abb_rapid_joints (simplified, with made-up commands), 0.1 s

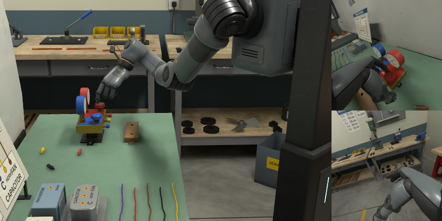R joints -64 31 44 144 -119 40 -111, 338 -377 287, 62 45 -64, 49 -86 -12, 96, tips 17 -13 122, 29 106 123, 6 107 125, -18 107 121. L joints 38 3 -15 58 -23 -106 140, 645 256 131, 33 12 -94, 45 -89 5, 38, tips 17 -10 124, 27 -85 125, 6 -44 75, -13 -40 67. Torso joints 779. Base. Camera -708 1114 671, 71 -61 -35, -65 -76 0
T_ROB_R: MoveAbsJ [-63.9,30.9,43.8,143.9,-119.5,39.6,-110.5], v10, fine, tool0;
T_ROB_R: g_MoveTo 96.0;
T_ROB_R: Set_thumb [16.8,-12.7,121.9];
T_ROB_R: Set_index [29.1,105.9,123.5];
T_ROB_R: Set_middle [5.6,107.0,124.6];
T_ROB_R: Set_ring [-18.0,106.8,121.1];
T_ROB_L: MoveAbsJ [37.9,3.1,-15.1,58.3,-22.7,-105.6,139.9], v10, fine, tool0;
T_ROB_L: g_MoveTo 38.2;
T_ROB_L: Set_thumb [17.1,-9.8,123.5];
T_ROB_L: Set_index [27.1,-85.2,124.8];
T_ROB_L: Set_middle [5.6,-43.7,74.6];
T_ROB_L: Set_ring [-13.1,-40.4,66.6];
Set_torso [779.5];
Set_base [0.0,0.0,0.0];

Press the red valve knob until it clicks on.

T_ROB_R: MoveAbsJ [-63.7,31.0,43.5,143.7,-119.8,39.6,-110.4], v20, fine, tool0;
T_ROB_L: MoveAbsJ [35.3,5.3,-14.6,61.5,-21.9,-104.8,138.4], v200, fine, tool0;
T_ROB_L: g_MoveTo 33.3;
T_ROB_L: Set_thumb [17.1,-12.8,123.5];
T_ROB_L: Set_index [27.1,-79.2,124.8];
T_ROB_L: Set_middle [5.6,-44.2,74.4];
T_ROB_L: Set_ring [-13.2,-40.4,66.7];
Set_torso [780.6];
